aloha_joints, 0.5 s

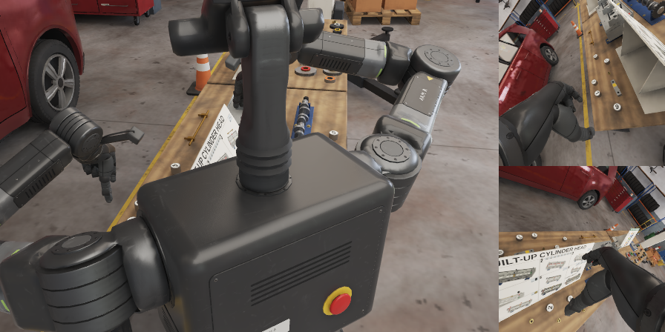R joints 103 61 -84 120 72 -83 59, 450 -237 368, 0 0 -100, 100 0 0, 96, tips 15 -12 123, 21 106 124, 4 106 125, -13 107 122, -28 104 102. L joints 69 39 -63 112 54 -81 44, 481 104 260, -1 0 -100, -93 37 1, 40, tips 15 -8 124, 15 -83 126, 6 -44 74, -10 -40 66, -21 -39 60. Torso joints 374. Base. Camera -408 240 860, 73 -40 -55, -49 -87 -1
[1.201, 0.687, -1.102, 1.963, 0.934, -1.419, 0.763, 0.42, 0.015, -0.008, 0.124, 0.015, -0.083, 0.126, 0.006, -0.044, 0.074, -0.010, -0.040, 0.066, -0.021, -0.039, 0.060, 1.803, 1.063, -1.466, 2.093, 1.264, -1.443, 1.035, 1.00, 0.015, -0.012, 0.123, 0.021, 0.106, 0.124, 0.004, 0.106, 0.125, -0.013, 0.107, 0.122, -0.028, 0.104, 0.102, 0.374, 0.000, 0.000, 0.000]

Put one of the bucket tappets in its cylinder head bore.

[1.039, 0.555, -1.210, 1.742, 0.820, -1.131, 0.545, 0.42, 0.015, -0.009, 0.124, 0.015, -0.085, 0.126, 0.006, -0.044, 0.074, -0.010, -0.040, 0.066, -0.021, -0.039, 0.060, 1.803, 1.064, -1.466, 2.093, 1.265, -1.443, 1.036, 1.00, 0.015, -0.012, 0.123, 0.021, 0.106, 0.124, 0.004, 0.106, 0.125, -0.013, 0.107, 0.122, -0.028, 0.104, 0.102, 0.374, 0.000, 0.000, 0.000]
